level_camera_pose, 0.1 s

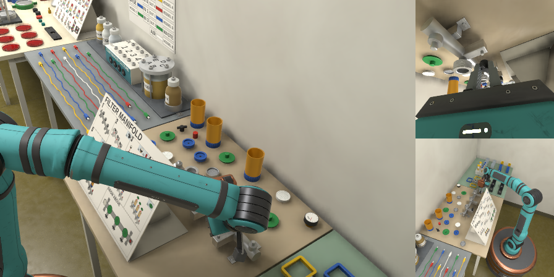R 76 794 665, -20 85 49, -93 0 -37, 17. Base. Camera 901, 3 61 80, 100 -5 0
R519699416480585549407500463017 B500500500

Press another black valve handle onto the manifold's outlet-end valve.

R519700416480585549407499463010
